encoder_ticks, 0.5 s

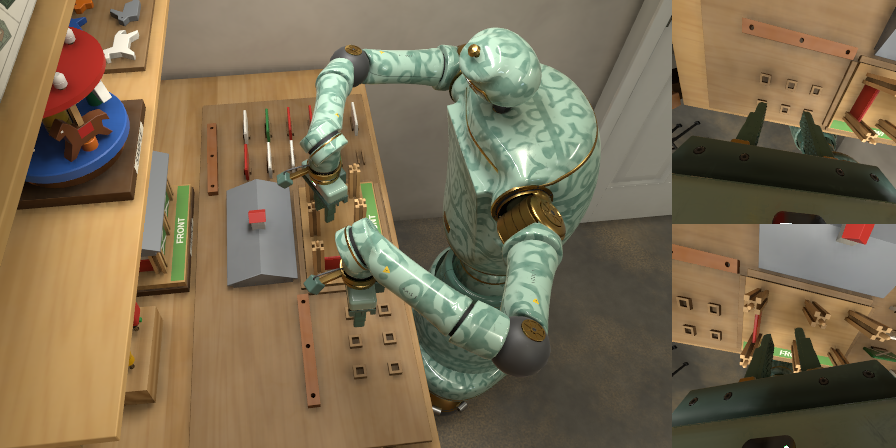R joints 114 -3 -86 74 -119 119 12, 477 78 183, 1 0 -100, 43 -90 0, 30. L joints 136 66 -107 111 150 -123 86, 442 339 205, 1 0 -100, -1 -100 0, 46. Torso joints 260. Base. Camera 540 874 1193, -7 -60 -80, -99 11 0
3346,2015,1074,2894,690,3405,2189,30,3597,2799,827,3312,3759,652,3031,46,260,0,0,2048

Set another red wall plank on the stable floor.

3349,2183,1006,2915,727,3357,1822,30,3597,2799,827,3312,3759,652,3031,46,260,0,0,2048
